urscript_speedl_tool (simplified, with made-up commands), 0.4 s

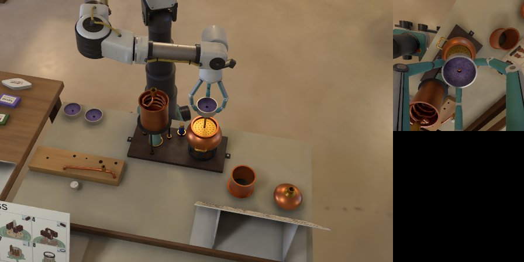R 100 1068 956, 0 100 0, -6 0 -100, 71, tips 0 -39 199, 37 22 199, -38 22 199. Base. Camera 1365, 4 79 61, 100 -6 0

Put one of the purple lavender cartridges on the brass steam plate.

speedl(in_tool([-0.002, -0.003, 0.042, -0.02, 0.00, -0.01]), a=5)
rq_move(173)
set_thumb([0.000, 0.000, 0.000])
set_index([0.000, 0.000, 0.000])
set_middle([0.000, 0.000, 0.000])
set_base([0.000, 0.000, 0.000])
